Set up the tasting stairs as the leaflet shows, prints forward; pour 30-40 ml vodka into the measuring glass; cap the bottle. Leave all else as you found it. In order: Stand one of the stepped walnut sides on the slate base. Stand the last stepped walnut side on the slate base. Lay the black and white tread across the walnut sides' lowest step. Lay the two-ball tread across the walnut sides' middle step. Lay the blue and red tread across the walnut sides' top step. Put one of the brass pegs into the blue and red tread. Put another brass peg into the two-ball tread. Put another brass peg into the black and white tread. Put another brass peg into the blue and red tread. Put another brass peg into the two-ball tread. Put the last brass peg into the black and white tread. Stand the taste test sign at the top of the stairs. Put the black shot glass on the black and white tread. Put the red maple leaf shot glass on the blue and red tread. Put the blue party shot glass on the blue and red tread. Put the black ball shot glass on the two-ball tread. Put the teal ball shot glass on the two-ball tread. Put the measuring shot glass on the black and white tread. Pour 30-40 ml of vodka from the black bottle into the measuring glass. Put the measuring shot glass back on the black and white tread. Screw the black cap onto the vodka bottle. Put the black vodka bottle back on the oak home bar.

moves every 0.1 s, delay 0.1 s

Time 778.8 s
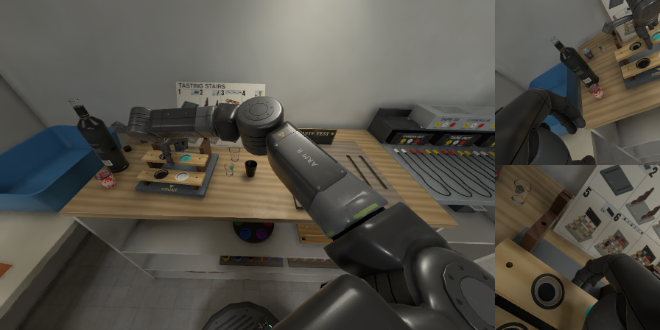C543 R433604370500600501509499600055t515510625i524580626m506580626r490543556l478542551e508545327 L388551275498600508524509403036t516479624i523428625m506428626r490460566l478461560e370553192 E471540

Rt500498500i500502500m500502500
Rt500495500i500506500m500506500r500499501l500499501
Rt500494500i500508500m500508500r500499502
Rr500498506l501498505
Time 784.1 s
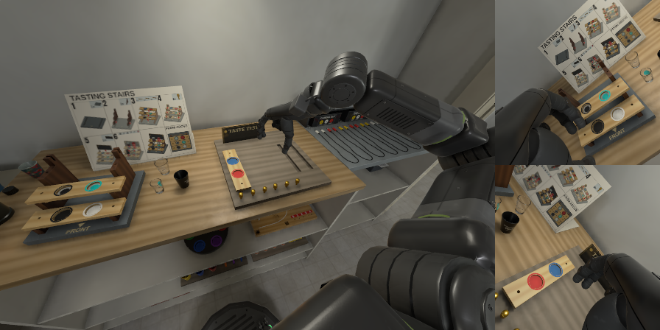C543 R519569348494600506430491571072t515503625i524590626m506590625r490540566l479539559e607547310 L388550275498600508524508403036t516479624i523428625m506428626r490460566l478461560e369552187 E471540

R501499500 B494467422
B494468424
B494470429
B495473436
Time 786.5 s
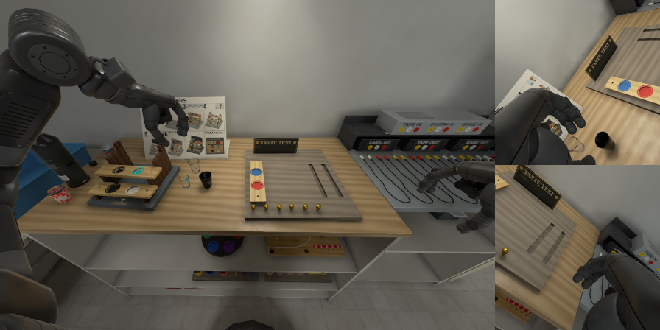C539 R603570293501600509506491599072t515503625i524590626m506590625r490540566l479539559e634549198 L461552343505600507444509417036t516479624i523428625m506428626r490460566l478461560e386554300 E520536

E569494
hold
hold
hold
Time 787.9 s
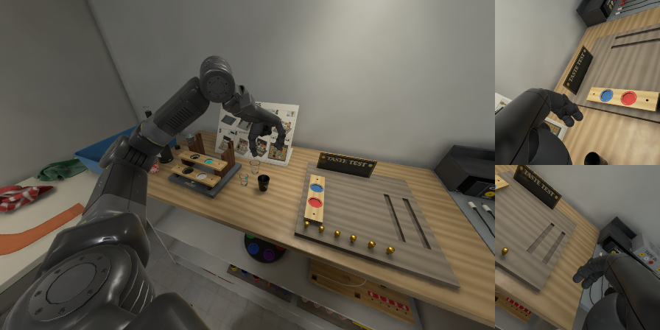C538 R618571259503600508536491593072t515503625i524590626m506590625r490540566l479539559e619550158 L511563351505600504410506457060t515491624i523415626m506415625r490460566l478461560e423560336 E537534

L540533506500519501500
L541533506500519501500
L541533506500519501500
L541532506500519501500
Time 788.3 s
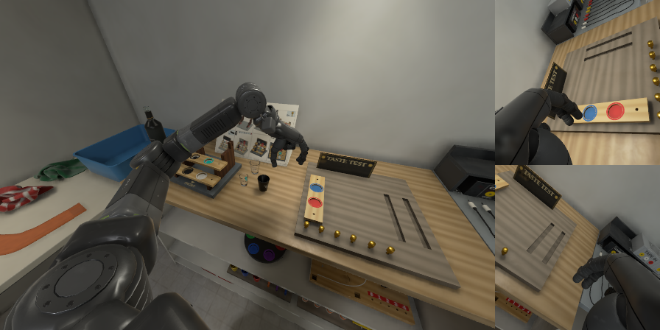C538 R618571259503600508536491593072t515503625i524590626m506590625r490540566l479539559e619550158 L530579354504600501401504486066t515494624i523413625m506413625r490460566l478461560e437567340 E537534

L541533506500520501500
L541532506500520501500
L540531506501519501500
L538531506501518501500
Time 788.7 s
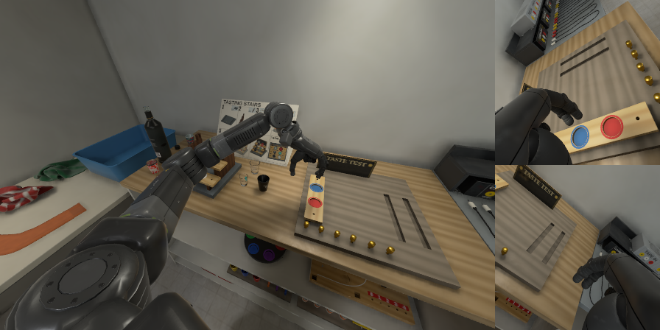C538 R618571259503600508536491593072t515503625i524590626m506590625r490540566l479539559e619550158 L548593357502600499401502515066t515494624i523413625m506413625r490460566l478461560e455573342 E537534

L530531504501514501500
L520528502501510500500e525505495
L509517501
L501505501
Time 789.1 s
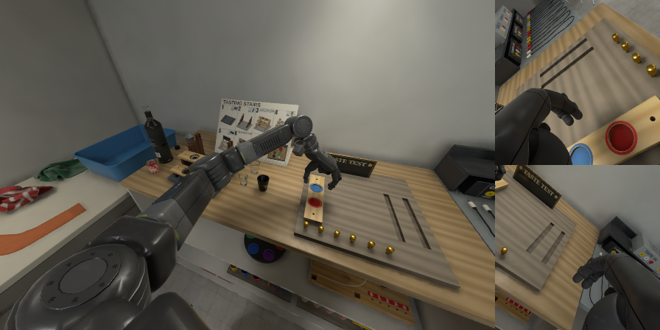C538 R618571259503600508536491593072t515503625i524590626m506590625r490540566l479539559e619550158 L560606359500600500406500535066t515494624i523413625m506413625r490460566l478461560e471576340 E537534

L498499501500500500500
L498499500
hold
hold
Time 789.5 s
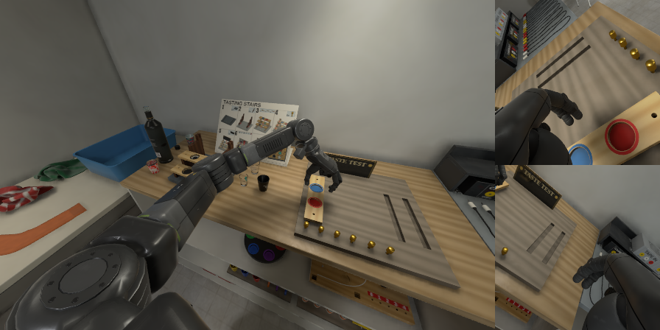C538 R618571259503600508536491593072t515503625i524590626m506590625r490540566l479539559e619550158 L561608359500600500407500537066t515494624i523413625m506413625r490460566l478461560e472576340 E537534

hold
L497498500
hold
hold
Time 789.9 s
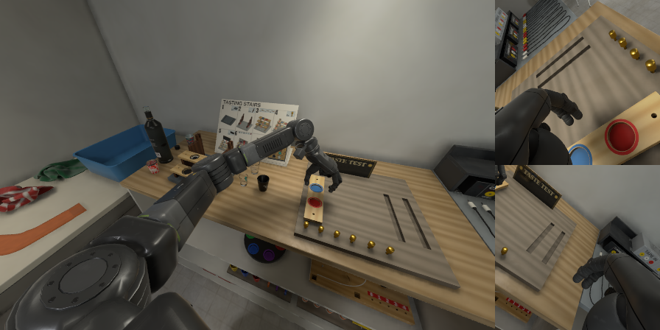C538 R618571259503600508536491593072t515503625i524590626m506590625r490540566l479539559e619550158 L561608359500600500407500537066t515494624i523413625m506413625r490460566l478461560e472576340 E537534

hold
L498509500
L497519500
L497523500
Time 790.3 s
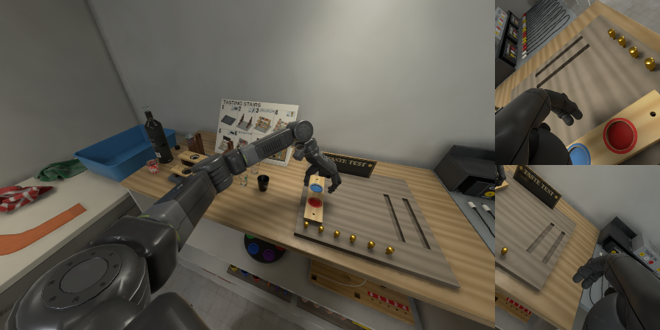C538 R618571259503600508536491593072t515503625i524590626m506590625r490540566l479539559e619550158 L561610359500600500407500537066t515494624i523413625m506413625r490460566l478461560e471577340 E537534

L497520500
L498517499
L499512499
L499507499
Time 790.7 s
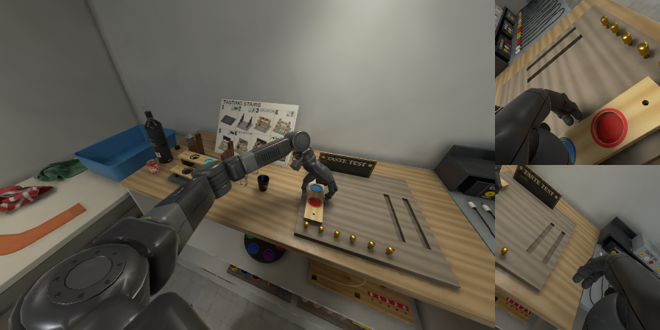C538 R618571259503600508536491593072t515503625i524590626m506590625r490540566l479539559e619550158 L560619359500600500407500537066t515494624i523413625m506413625r490460566l478461560e470581339 E537534

hold
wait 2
Lt500494500i500505500m500505500
hold
Lt500494500i500505500m500505500
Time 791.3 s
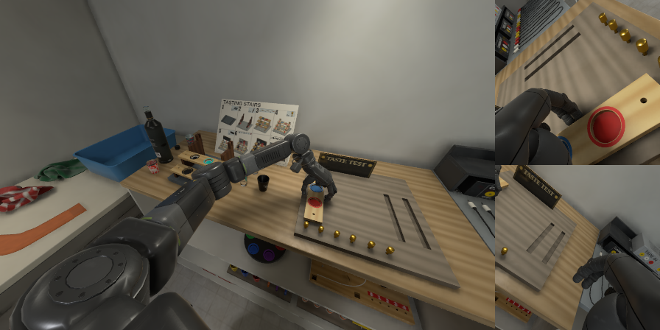C538 R618571259503600508536491593072t515503625i524590626m506590625r490540566l479539559e619550158 L561620359500600500407500537064t515493624i523414625m506414625r490460566l478461560e470582338 E537534

Lt500495500i500505500m500505500
Lt500501500i500505500m500501500
Lt500496500i500501500m500501500
Lt501489500i500503500m500503500r500500498l501499498
Lt501481498i500506500m500507499r500500497
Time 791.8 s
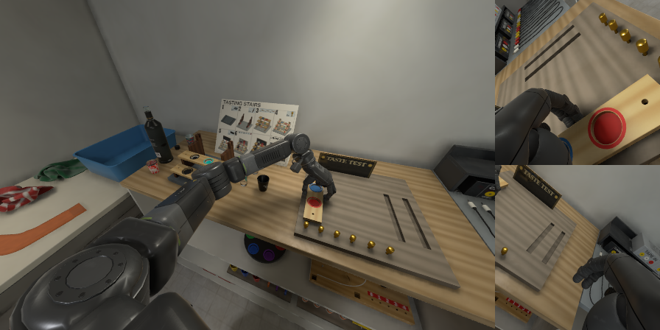C538 R618571259503600508536491593072t515503625i524590626m506590625r490540566l479539559e619550158 L561620359500600500407500537056t515490624i523419625m506418625r490460566l478461560e470582338 E537534

L499494500t501482498i499508500m500508499l501499497
L499485500t501482497i499510499m500510498r500500497
L493474503500498499500i499511499r500500497l500500498
L481467508500495500500l500500498
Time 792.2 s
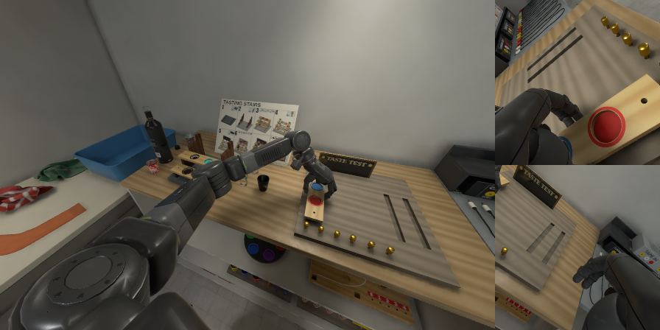C538 R618571259503600508536491593072t515503625i524590626m506590625r490540566l479539559e619550158 L560616359500600500407500537053t515487624i523419626m506419625r490460562l479460556e471581339 E537534

L471463513501492500500r500500497l500500498
L466461516501490500500e470482507
L463461517500489500500i499509499r500499497l500499498e469481506
L463461518500489500500e471482504
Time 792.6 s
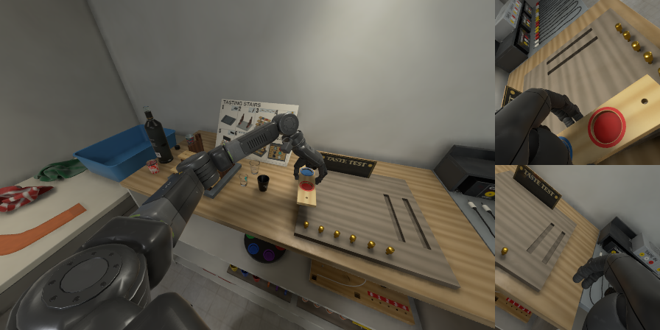C538 R618571259503600508536491593072t515503625i524590626m506590625r490540566l479539559e619550158 L549601365500600501403500525053t515487624i524419626m506419625r490460559l479460554e461575341 E537534

L463463517500489500500e472485502
L463463517500489500500r499499498l500499498e473483501
L461467518500487501500
L458472520501485501500
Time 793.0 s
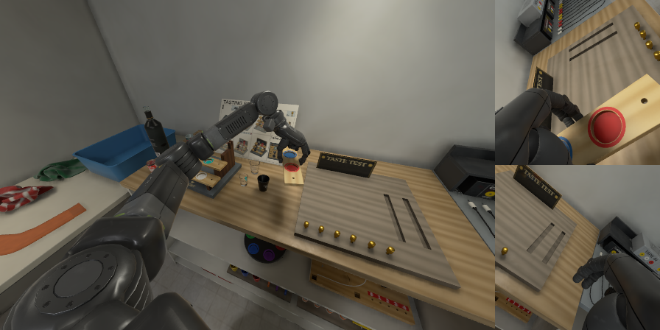C538 R618571259503600508536491593072t515503625i524590626m506590625r490540566l479539559e619550158 L534586372500600501400500508053t515487624i523419626m506419625r490459557l478459552e449568342 E537534

L454479522501482501500r500498499
L452486523501479500500
L451493523501477500500
L450497524501476501500
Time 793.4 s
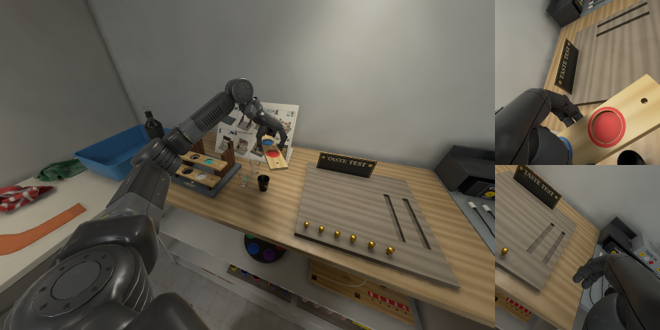C538 R618571259503600508536491593072t515503625i524590626m506590625r490540566l479539559e619550158 L515579381499600502402499481053t515487624i523419626m506419625r490457556l478458551e436564340 E537534

L451498524501476501500
L451499524501476501500
L452500524501477501500
L452501524501478501500
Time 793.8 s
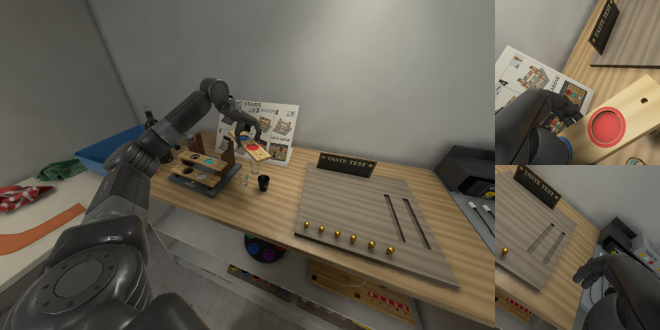C538 R618571259503600508536491593072t515503625i524590626m506590625r490540566l479539559e619550158 L494579391497600503414499448053t515487624i523419626m506419625r490457556l478458551e422563335 E537534

L451503524501479500500e476495487
L451505523501481500500e477493487
L452506523502483501500e481496488
L452507523501484501500
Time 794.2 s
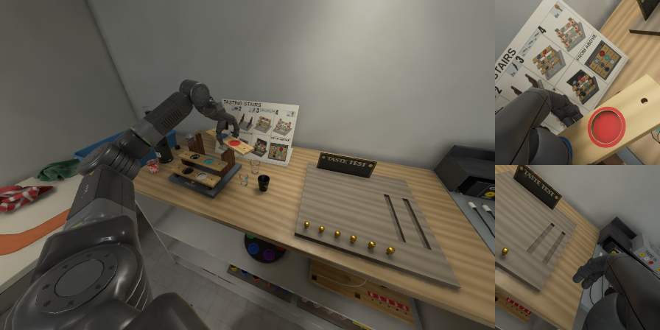C538 R618571259503600508536491593072t515503625i524590626m506590625r490540566l479539559e620550158 L474581401496600503433499426053t515487624i523419626m506419625r490457556l478458551e412561330 E537534

L452508524501485501500
L453509524501486501500
L461513520501488500500
L476518514501492500500
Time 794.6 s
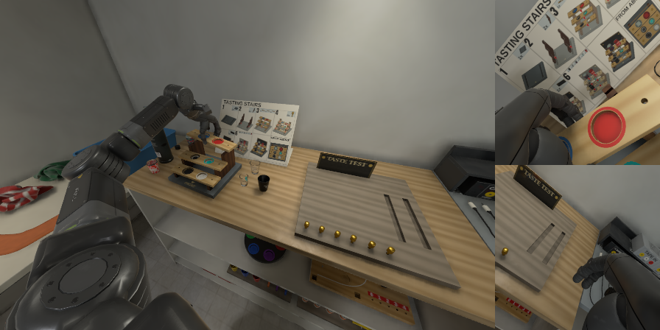C538 R618571259503600508536491593072t515503625i524590626m506590625r490540566l479539559e620550158 L454585411494600503450499413053t515487624i523419626m506419625r490457556l478458551e407561326 E537534

L490517508
L498509503
hold
hold
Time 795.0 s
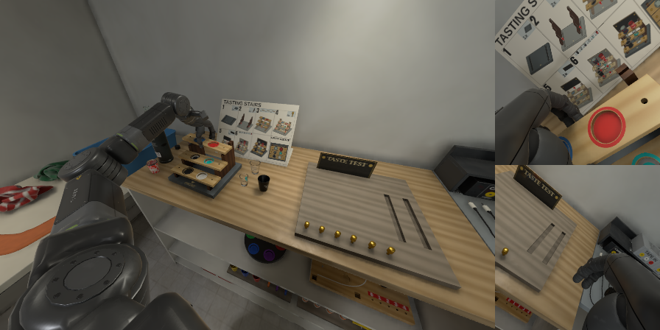C538 R618571259503600508536491593072t515503625i524590626m506590625r490540566l479539559e620550158 L449591414494600503454500411053t515487624i523419626m506419625r490457556l478458551e406562325 E537534

L501498499500499500500
hold
hold
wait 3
L502499499
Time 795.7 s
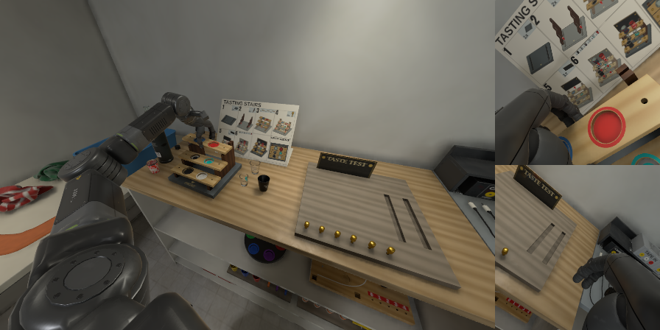C538 R618571259503600508536491593072t515503625i524590626m506590625r490540566l479539559e620550158 L449591414494600503455500411053t515487624i523419626m506419625r490457556l478458551e406562325 E537534

L503499499
hold
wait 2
L501500501
L501503503501501500500
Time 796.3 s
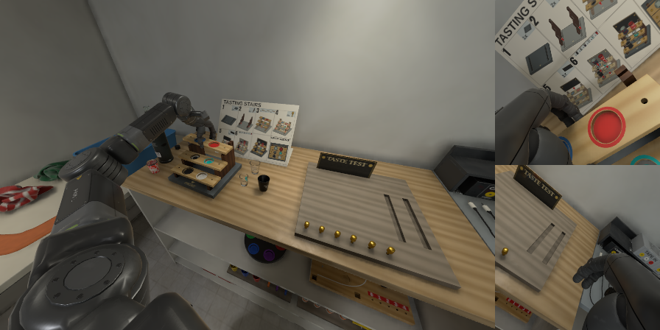C538 R618571259503600508536491593072t515503625i524590626m506590625r490540566l479539559e620550158 L450591414494600503455500411053t515487624i523419626m506419625r490457556l478458551e406562325 E537534

L502505503
L502505502
L502503500
L502501499
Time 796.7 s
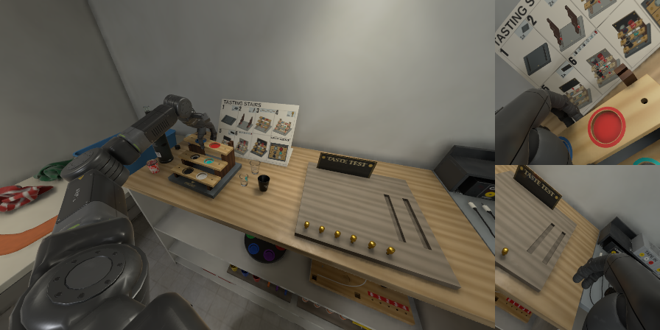C538 R618571259503600508536491593072t515503625i524590626m506590625r490540566l479539559e620550158 L450593415494600504454501411053t515487624i523419626m506419625r490457556l478458551e407563326 E537534

L503499498
L503499498500500499500
L502500499499500498500
L501500500498500496500
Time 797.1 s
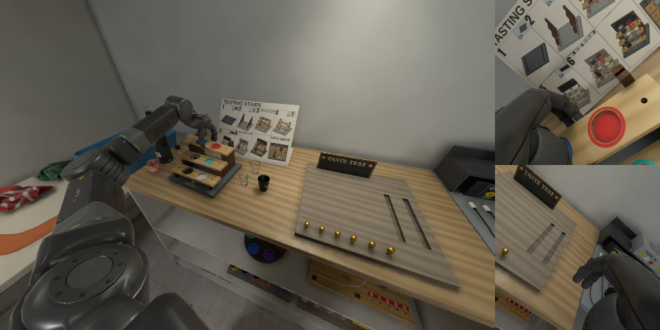C538 R618571259503600508536491593072t515503625i524590626m506590625r490540566l479539559e620550158 L451593415495600504454501411053t515487624i523419626m506419625r490457556l478458551e406563326 E537534

L500501500498500496500
L500502500498500497500
L499502500499500498500
L500501500
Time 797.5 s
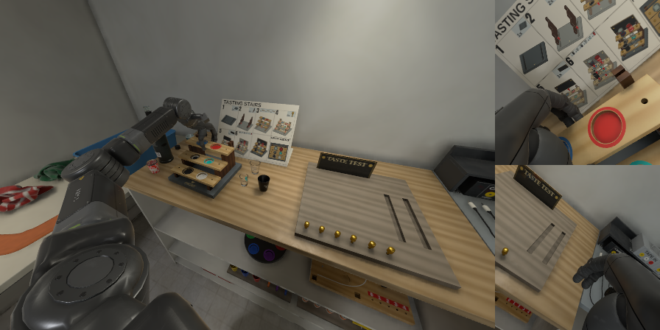C538 R618571259503600508536491593072t515503625i524590626m506590625r490540566l479539559e620550158 L451594415500600501455501411053t515487624i523419626m506419625r490457556l478458551e407563326 E537534

L500500500
L500500500
hold
hold
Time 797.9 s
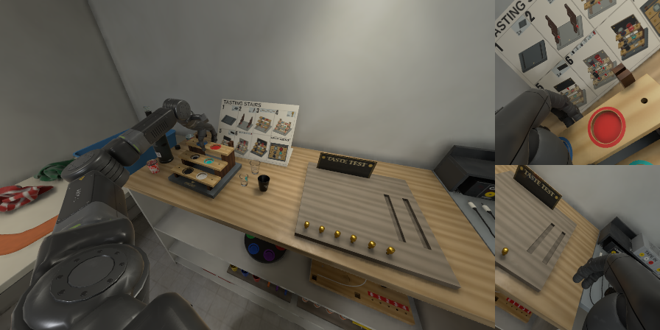C538 R618571259503600508536491593072t515503625i524590626m506590625r490540566l479539559e620550158 L451595415501600501454501411053t515487624i523419626m506419625r490457556l478458551e406563326 E537534

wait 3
L500500500
hold
hold
Lt500486499i500507499m500507499
Lt500495500i500502500m500502500
Lt500501500i500499500m500499500
Lt500501500i500499500m500499500
Lt500502500i500498500m500498500
Lt500502500i500498500m500498500
Lt500506500i500494500m500494500r500501501l500501501
Lt500507500i500493500m500493500r500501502l500500503
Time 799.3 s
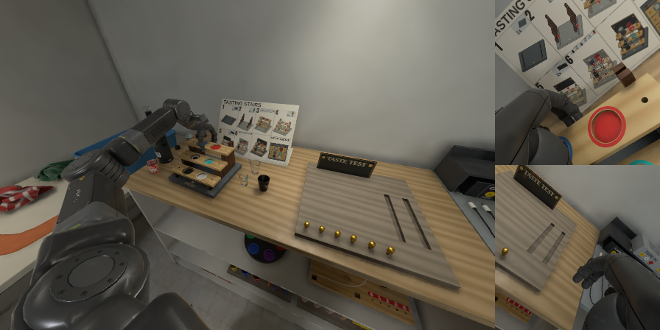C538 R618571259503600508536491593072t515503625i524590626m506590625r490540566l479539559e620550158 L451595415501600501454501411058t515490624i524417626m507417625r490457556l478458551e406563326 E537534

Lr500502506l500501504
Lr500501504l501503504
Lr500501507l501502505
Lr500501505
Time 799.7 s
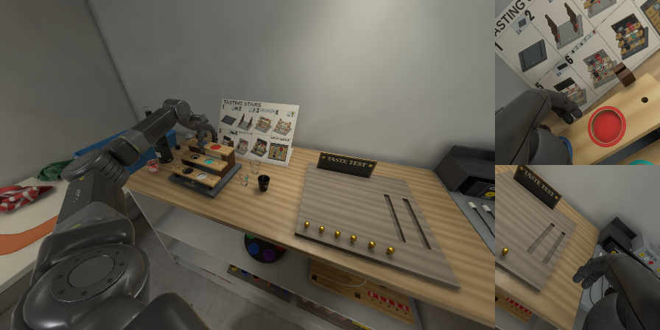C538 R618571259503600508536491593072t515503625i524590626m506590625r490540566l479539559e620550158 L451595415501600501454501411071t515496624i524410626m507410625r490459560l478459554e406563326 E537534

L501498499
L501495499l500500502
L500490499r500500501
L500483500
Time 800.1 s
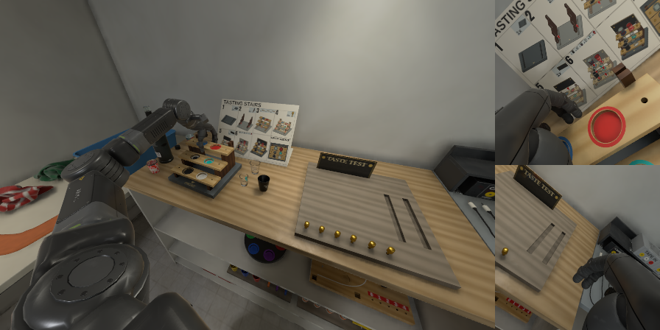C538 R618571259503600508536491593072t515503625i524590626m506590625r490540566l479539559e620550158 L451595415501600501454501411072t515497624i524410626m507410625r490460565l478461559e406563325 E537534

L503476498500499500500
L513473488500497500500
L521474480500496500500
L516483484500497500500
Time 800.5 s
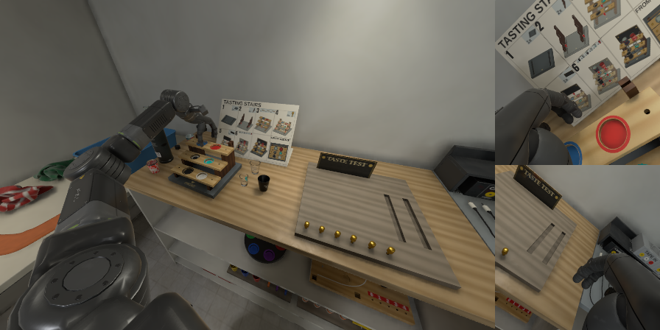C538 R618571259503600508536491593072t515503625i524590626m506590625r490540566l479539559e620550158 L453586414501600501456501410072t515497624i524410626m507410625r490460566l478461560e407562326 E537534

L507492493
hold
hold
L516499485499497500500t500497500i500502500m500503500
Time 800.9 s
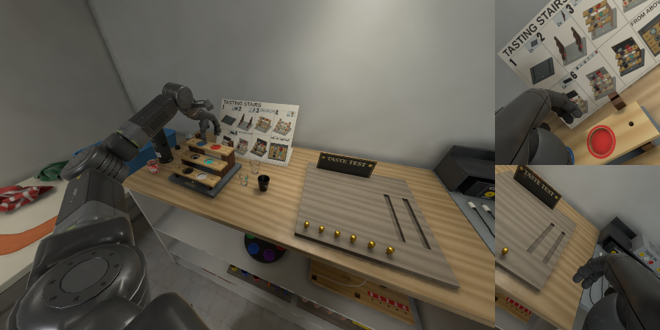C538 R618571259503600508536491593072t515503625i524590626m506590625r490540566l479539559e620550158 L457582410501600501459501409072t515497624i524410626m507410625r490460566l478461560e407561326 E537534

L532498469500494500500t500491500i500508500m500508500
L540498462500492500500t500488500i500511500m500512500e497497498
L540498461500492500500t500488500i500511500m500512500
L539498462499492500500t500489500i500512500m500512500
